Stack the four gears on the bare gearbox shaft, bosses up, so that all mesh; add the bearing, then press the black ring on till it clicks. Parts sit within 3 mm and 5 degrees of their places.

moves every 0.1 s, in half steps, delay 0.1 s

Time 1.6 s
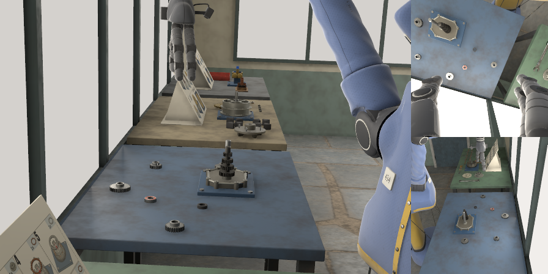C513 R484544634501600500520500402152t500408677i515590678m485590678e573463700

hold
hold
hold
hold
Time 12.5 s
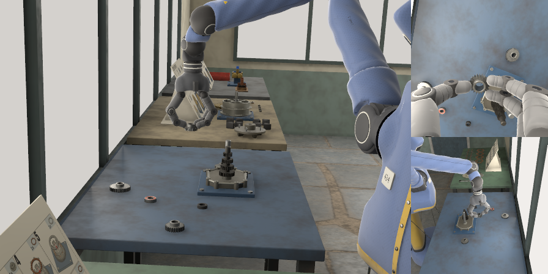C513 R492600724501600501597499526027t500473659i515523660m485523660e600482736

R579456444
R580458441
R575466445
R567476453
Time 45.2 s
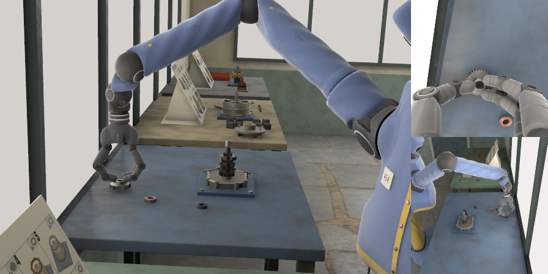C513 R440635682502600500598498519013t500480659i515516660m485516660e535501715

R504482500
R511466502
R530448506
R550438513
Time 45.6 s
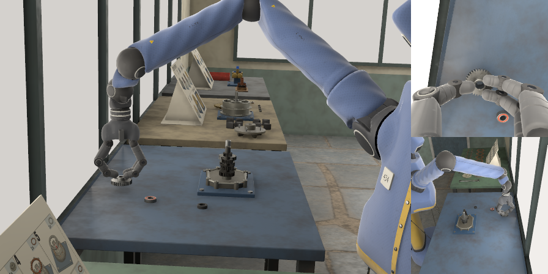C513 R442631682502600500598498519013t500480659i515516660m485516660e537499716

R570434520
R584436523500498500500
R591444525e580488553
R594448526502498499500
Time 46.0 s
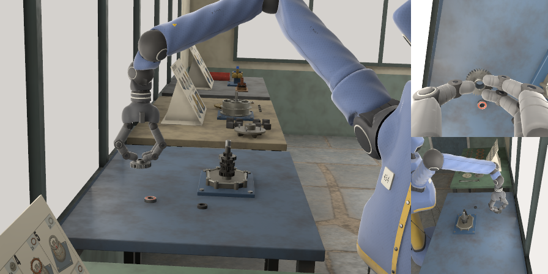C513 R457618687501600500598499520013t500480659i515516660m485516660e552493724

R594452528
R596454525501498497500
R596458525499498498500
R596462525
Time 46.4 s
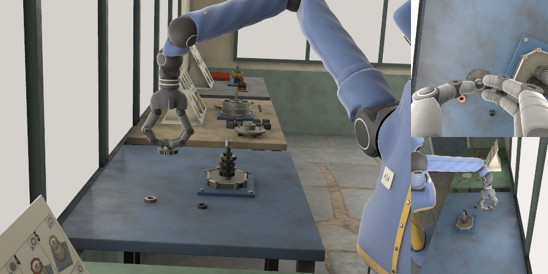C513 R477608693500600500598500521013t500480659i515516660m485516660e572491735

R594464526501498497500
R592466527e585498525
R592468527501498497500e597468497
R596470525e604458486
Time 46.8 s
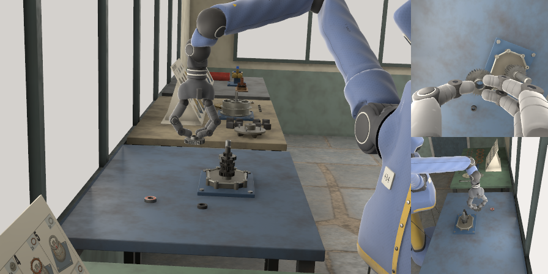C513 R497602699500600500598500522013t500480659i515516660m485515660e593492743

R596472525502498499500e600478498
R587478524e590502512
R568490521e569510512
R546500514e542510508
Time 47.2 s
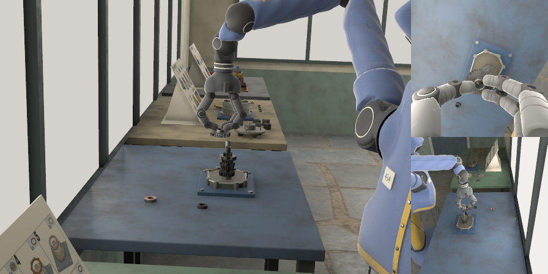C513 R516597704499600500597501523013t500480659i515516660m485515660e616488743

R526502505e517506506
Re503502503
hold
hold
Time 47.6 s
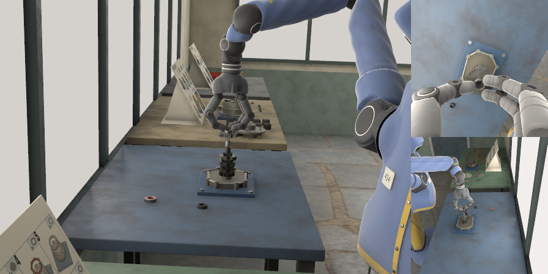C513 R521598706500600500597500523013t500480659i515516660m485515660e622489744

R504496499
R504504499498498501500
R504510499
R504514499
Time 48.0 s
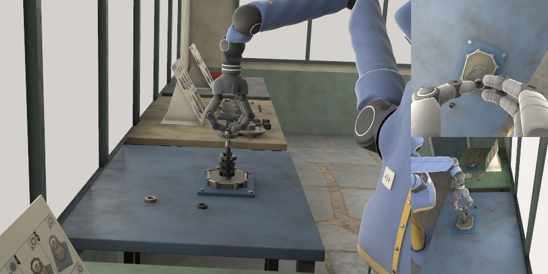C513 R521599706500600499597500524013t500480659i515516660m485515660e622489745

R504516499
R504522499
R501528497
R501532497
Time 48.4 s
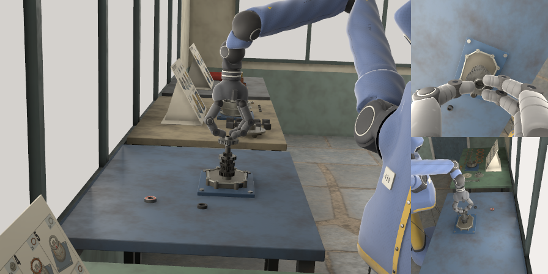C513 R521605706500600499597500524013t500480659i515516660m485515660e621492747

R502532499
R504524499
R503512497
R503502497
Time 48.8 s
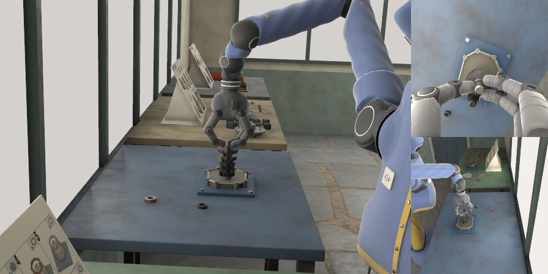C513 R521611706500600499597500524013t500480659i515516660m485515660e618496749

hold
hold
R502498499t500506497i500495498m500495498
Rt500500501i500499500m500499500
Rt500498500i500502500m500502500
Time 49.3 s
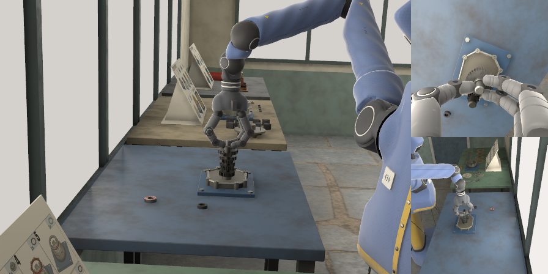C513 R521612706500600499597500524013t500480659i515516660m485515660e618496750

Rt500497500i500503500m500503500
Rt500496500i500504500m500504500
R503498497t500498500i500504500m500504500
hold
Rt500501500
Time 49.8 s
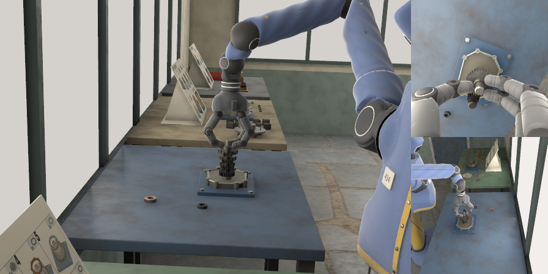C513 R521612706500600499597500524020t500477659i515519660m485519660e618496750

hold
Rt500501500
Rt500501499
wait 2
R502482499t500492500i500508500m500508500
R501464497
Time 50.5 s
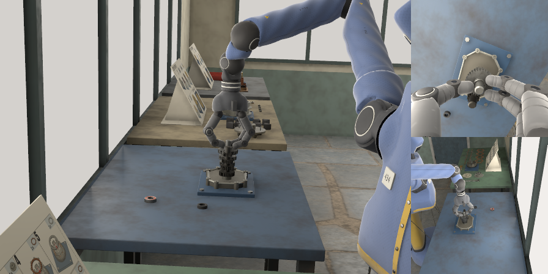C513 R521612706500600499597500524020t500478658i515521660m485521660e618496750

R500446496
R495438491
R475452475
R453474456
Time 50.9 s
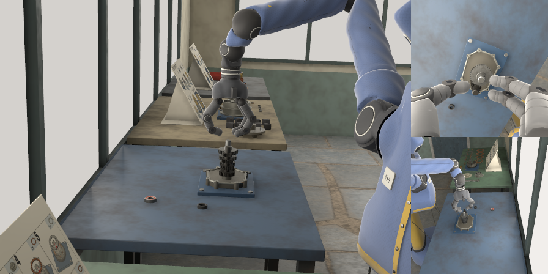C513 R520601704500600499597501524036t500470659i515528660m485528660e621491746

R435498443e412502495
R431510437e404506494
R433520438
R436522439e408510488
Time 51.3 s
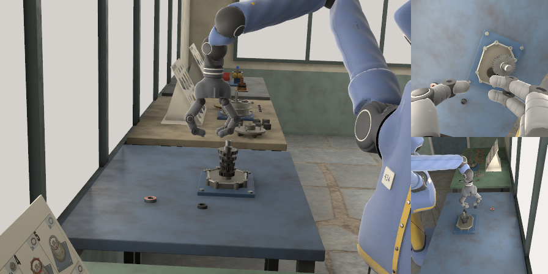C513 R506601693501600500597499524036t500470659i515528660m485528660e604489742

R438524440498500501500e408516488
R436528441e410510477
R436534439e410504468
R433538438501500502500e408504461
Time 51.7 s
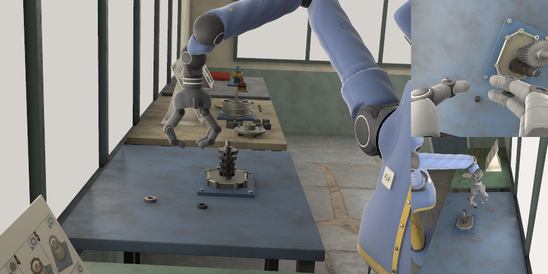C513 R491608680502600500597498524036t500470659i515529660m485528660e583488736

R432542436
R431550437
R431554439498500501500
R438558445
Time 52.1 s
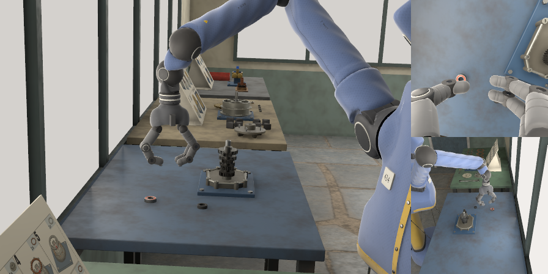C513 R476618666503600501597497524036t500470659i515529660m485528660e561488725

R447560452
R465552466e441542491
R485538482e460554520
R496520495e482542524
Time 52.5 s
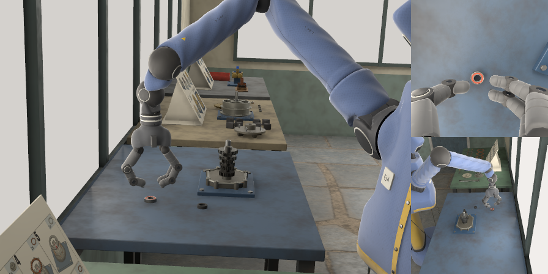C513 R466630658503600501597497524036t500470659i515529660m485528660e544492716

Re492520512
hold
hold
R502506499
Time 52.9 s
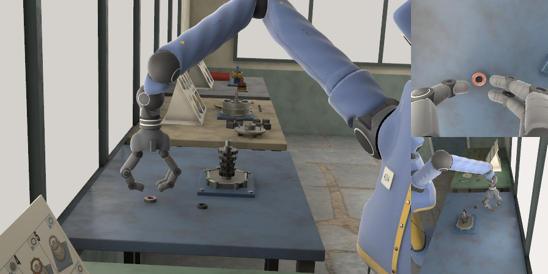C513 R465632657502600500597498524036t500470659i515529660m485528660e542497719

R503516501
R503522501
R502524499
R502518499
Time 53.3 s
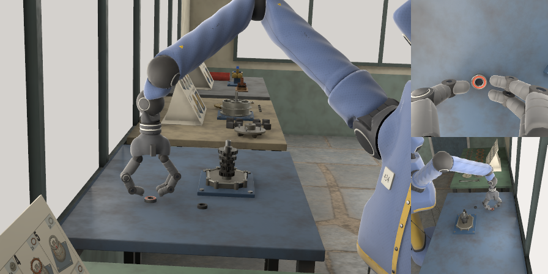C513 R465637657502600500597498525036t500470659i515529660m485528660e540499719

R504510499
R504504499
hold
hold
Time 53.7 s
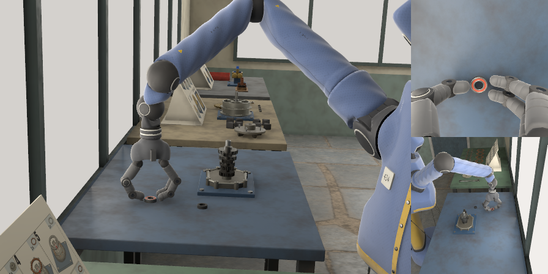C513 R465639657502600500597498524036t500470659i515529660m485528660e539500719

Rt500506500i500495500m500495500
Rt500507500
Ri500495500m500495500
Ri500495500m500495500
Rt500498500i500495500m500498500
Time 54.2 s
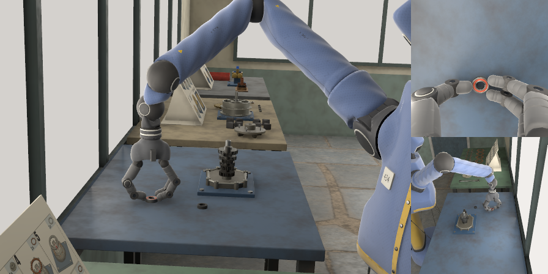C513 R465639657502600500597498524026t500476659i515524660m485524660e539500719

Rt500499499i500498499m500498499
Rt500503497i500497497m500496497
Ri500498498m500497498
Rt500505498i500497498m500495498
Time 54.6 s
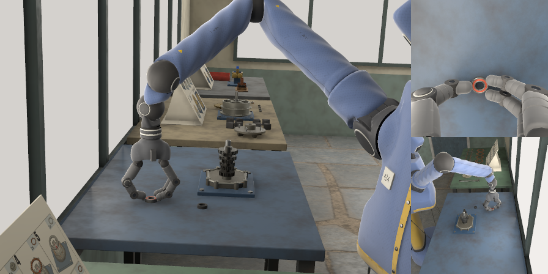C513 R465639657502600500597498525025t500475658i515521660m485522660e539500719

R501494497
R501490497i500496499
R502486499t500505498
R504484499
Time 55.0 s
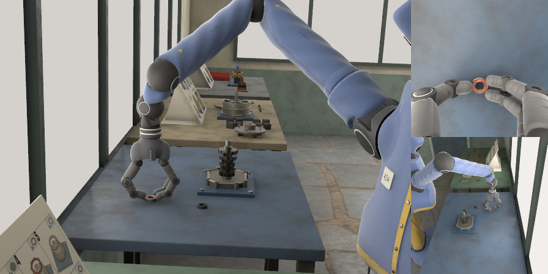C513 R465639657502600500597498525024t500475658i515522660m485523660e539500719

R504488499
Rt500506498
Rm500494498
R501496497i500496498
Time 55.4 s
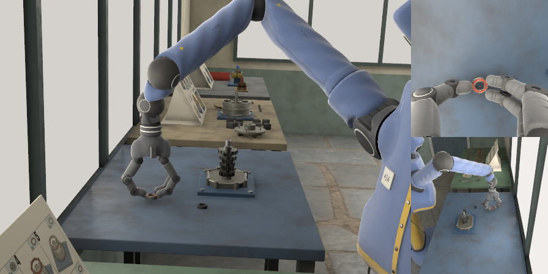C513 R465637657502600500597498525024t500475658i515522660m485523660e540499719

hold
Rt500506497
R504488500i500495498
R505474502
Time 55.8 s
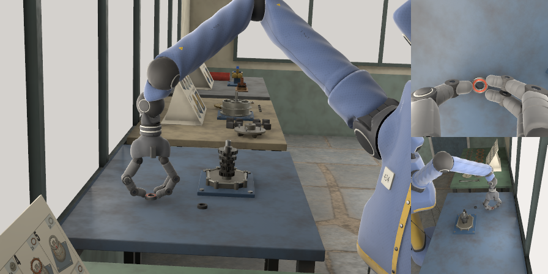C513 R465637657502600500597498524024t500475659i515521660m485522660e540499719

R515456511t500507497
R533438524m500493497
R549428539
R563430551e578492553
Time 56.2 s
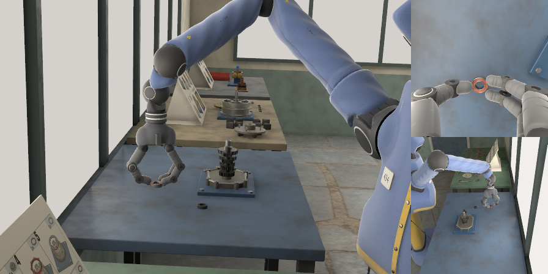C513 R470627661501600500597499524024t500475659i515521660m485522660e547496722

R567434558e584500557
R571440561e586504557
R573446562
R572450560
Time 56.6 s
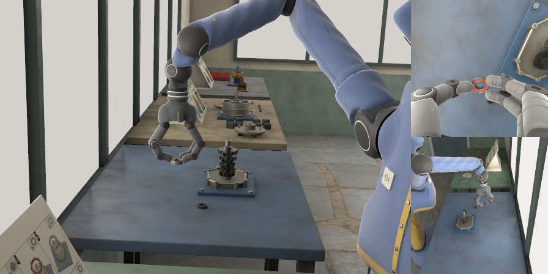C513 R482615672501600499597499525024t500475659i515521660m485522660e567495735

R571454556
R568460555e576524546
R564464555502500499500e569540551
R561470554e565540546
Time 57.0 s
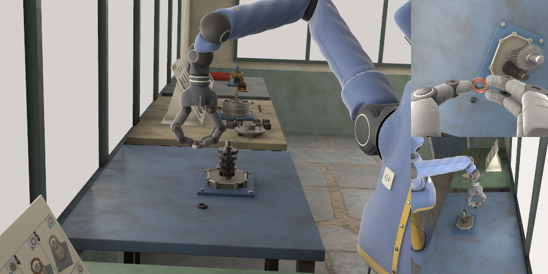C513 R499605687500600499597500524024t500475659i515521660m485522660e586499746

R560472550e568514525
R561476547e581474499
R565478552e599438473
R566486554e605424455
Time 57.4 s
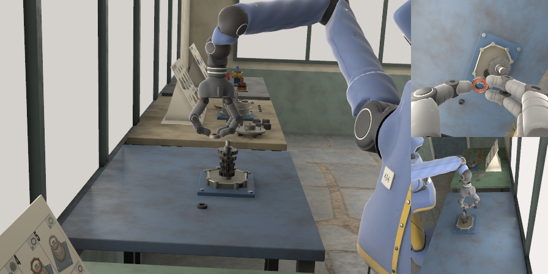C513 R512600698500600499597500525024t500475659i515521660m485522660e604502753

R550500541e579440459
R529510525e538476483
R511510511e513498499
Re502506506
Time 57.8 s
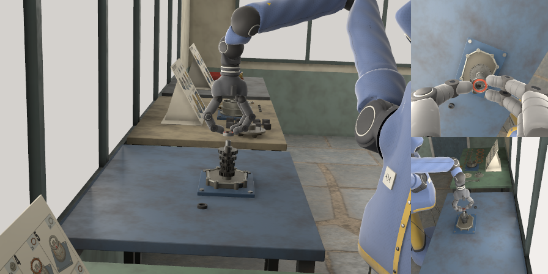C513 R521600705501600499597499524024t500475659i515521660m485522660e620490745

hold
hold
R504496499
hold
